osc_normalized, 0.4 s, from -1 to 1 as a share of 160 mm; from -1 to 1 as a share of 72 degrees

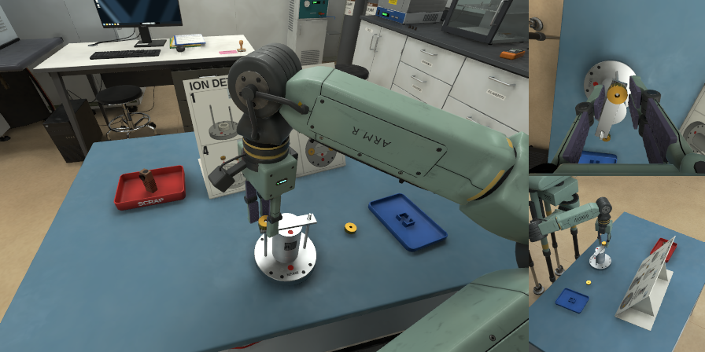R 538 -60 136, 0 0 -100, 93 37 0, 32. Base. Head -9 40. Camera 240 -13 489, 76 -11 -64, -15 -99 0

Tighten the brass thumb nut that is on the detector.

[-0.002, -0.001, 0.002, 0.000, -0.001, 0.628, 0.46, 0.000, 0.000, 0.000, 0.000, 0.000]
